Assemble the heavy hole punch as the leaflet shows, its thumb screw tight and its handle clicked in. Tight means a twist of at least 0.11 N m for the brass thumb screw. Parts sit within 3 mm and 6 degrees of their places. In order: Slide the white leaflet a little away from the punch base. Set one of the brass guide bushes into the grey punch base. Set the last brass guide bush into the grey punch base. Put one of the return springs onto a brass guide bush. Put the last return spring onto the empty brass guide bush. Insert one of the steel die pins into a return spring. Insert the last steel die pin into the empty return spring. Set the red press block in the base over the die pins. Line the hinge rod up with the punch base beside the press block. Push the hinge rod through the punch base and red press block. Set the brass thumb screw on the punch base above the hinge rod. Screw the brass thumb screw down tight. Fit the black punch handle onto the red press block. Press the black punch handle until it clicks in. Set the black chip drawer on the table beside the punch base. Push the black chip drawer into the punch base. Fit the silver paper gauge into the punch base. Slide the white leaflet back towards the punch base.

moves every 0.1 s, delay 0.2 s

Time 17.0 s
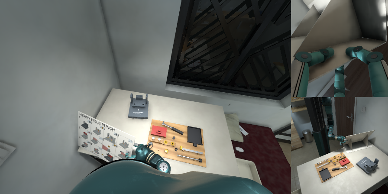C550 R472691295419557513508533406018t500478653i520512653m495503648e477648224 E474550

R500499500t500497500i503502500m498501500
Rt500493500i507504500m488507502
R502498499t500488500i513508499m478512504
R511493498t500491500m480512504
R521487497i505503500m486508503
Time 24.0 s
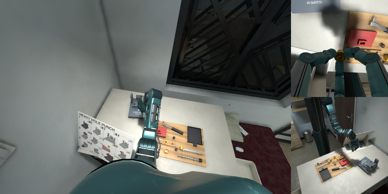C550 R495674357504600493582492443019t500483653i516509653m485509652e498636290 E474550

R451475511501495501500
R450475509501495501500
R450476507501495501500
R450476505501494501500
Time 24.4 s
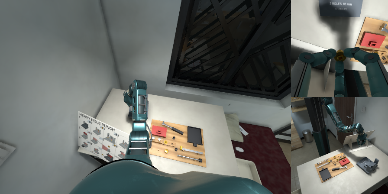C550 R474664362504600494586493449019t500483653i516509653m485509652e489631297 E474550

R450476504502494501500
R450476503502494501500
R450476502502494501500i487492493m511495495
R452477501502494501500i487491493m511496495
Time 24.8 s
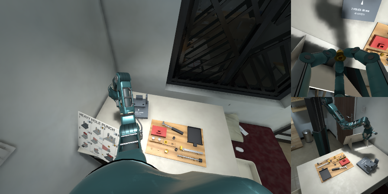C550 R453654365504600497590495456019t500483653i516509653m485509652e478624302 E474550

R461481501501495501500i487491493m511496495
R471485501501496501500i487491493m511496495
R485492500i487491493m511496495
R495497500i487491493m511496495
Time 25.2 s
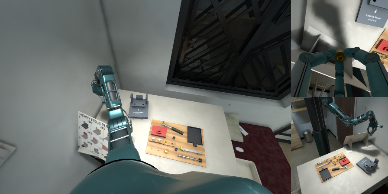C550 R434645366504600499593496464019t500483653i516509653m485509652e469617305 E474550

Ri487491493m511496495
Ri487491493m511496495
Ri487491493m511496495
Ri487491493m511496495 B500500494
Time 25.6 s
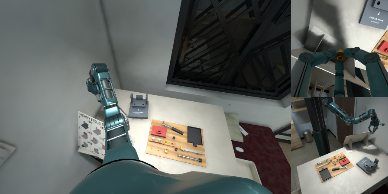C550 R431644366503600499593497465019t500483653i516509653m485509652e468616306 E474550

Ri487491493m511496495 B500500482
Ri487491492m511496495 B500500468
R502500500i487491492m511496495 B500500456
R503500501i487491493m511496495 B500500446
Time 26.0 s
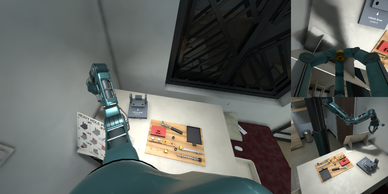C550 R432644366503600499593497465019t500483653i516509653m485509652e470616306 E474550

Ri487491493m511496495 B500500437
Ri487491493m511496495 B500500430
R501499500i487491493m511496495 B500500425
Ri487491493m511496495 B500500422
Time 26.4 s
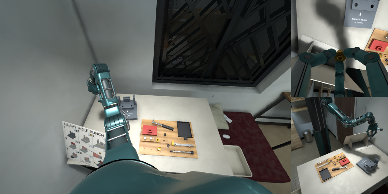C550 R432644366503600499593497465019t500483653i516509653m485509652e470616306 E474550

Ri487491493m511496495 B500500421
Ri487491493m511496495 B500500423
Ri487491493m511496495 B500500426
Ri487491493m511496495 B500500432
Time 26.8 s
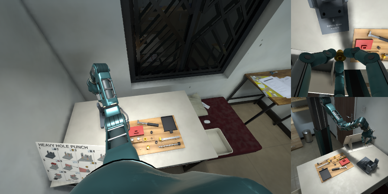C550 R432644366503600499593497465019t500483653i516509653m485509652e471616306 E474550

Rt501509496i487491493m511496495 B500500440
R499500499t501509496i487491493m511496495 B500500450
Rt501509496i487491493m511496495 B500500461
Rt501509496i487491493m511496495 B500500473
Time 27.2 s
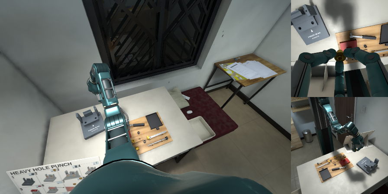C550 R432644366503600499593497465019t500483653i516509653m485509652e469616306 E474550

R498500499t501509496i487491493m511496495 B500500487
Rt501509496i487491493m511496495
Rt501509496i487491493m511496495
Rt501509496i487491493m511497495
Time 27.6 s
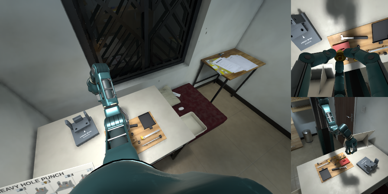C550 R432644366503600499594497465019t500483653i516509653m485509652e468616305 E474550

Rt501509496i487491493m511497495
Rt501509496i487491492m511497495
Rt501509496i486491492m511497495
Rt501509496i486491492m510497495
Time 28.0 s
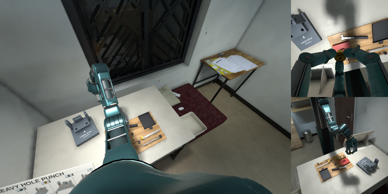C550 R432644366503600499593497465019t500483653i516509653m485509652e468616305 E474550

Rt501509496i487491493m511497495
Rt501509496i487491493m511497495
Rt501509496i487491493m511497496
Rt501509496i487491493m511497496
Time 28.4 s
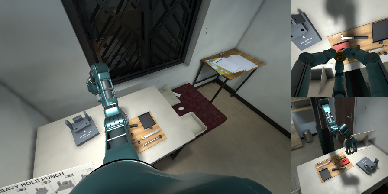C550 R432644366503600499593497465019t500483653i516509652m485509652e468616305 E474550

R500503500t501509496i487491493m511497496
R500508500t501509496i487491493m511496495e500508500
R500513500t501509496i487491493m511496495e500514500
R500517500t501509496i487491493m511496495e500519501
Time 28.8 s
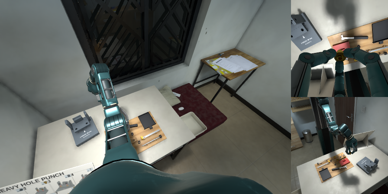C550 R432645366503600499593497465019t500483653i516509652m484509652e468617305 E474550

R500521500t501509496i487491493m511497495e500521500
R500526500t501509496i487491493m511497495e501523499
R500525500t501509496i487491493m511497495e500522499
R500522500t501509496i487491493m511497495e500522499
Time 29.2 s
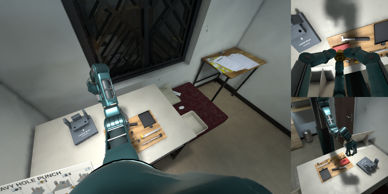C550 R432645366503600499593497465019t500483653i516509652m485509652e468618305 E474550

R500522500t501509496i487491493m511497495e500522500
R500522500t501509496i487491493m511497495e500522500
R500521500t501509496i487491493m511497495e500521500
R500520500t501509496i486491493m511497495e500521500
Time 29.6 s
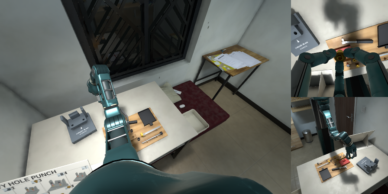C550 R432646366503600499593497465019t500483653i516509652m485509652e468618305 E474550

R500521500t501509496i486491493m511497495e500522500
R500522500t501509496i486491492m511497495e500522500
R500521500t501509496i486491492m511497495e500521500
R500521500t501509496i486491492m511497495e500521500
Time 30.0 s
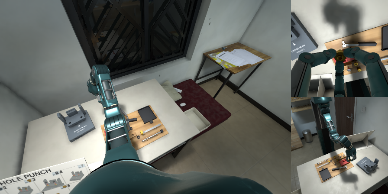C550 R432646366503600499593497465019t500483653i516509653m485509652e468618305 E474550

R500521499t501509496i486491492m511497495e500522500
R500521499t501509496i486491492m511497495e500522500
R500520500t501509496i486491492m511497495e500521500
R500520500t501509496i486491492m511497495e500520500
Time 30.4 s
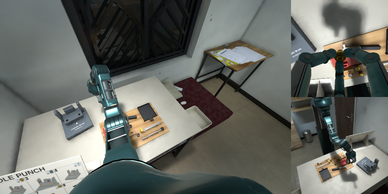C550 R432646366503600499593497465019t500483653i516509653m485509652e468618305 E474550

R500519500t501509496i486491492m511497495e500519500
R500519500t501509496i486491492m511497495e500519500
R500520500t501509496i486491492m511497495e500520500
R500520500t501509496i486491492m511497495e500520500
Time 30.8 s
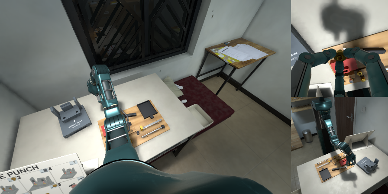C550 R432646366503600499593497465019t500483653i516509653m485509652e468618305 E474550

R500519500t501509496i486491492m511497495e500520501
R500515500t501509496i486490492m511497495e499519502
R500510500t501509496i486490492m511497495e499514502
R500504500t501509496i486490492m511497495
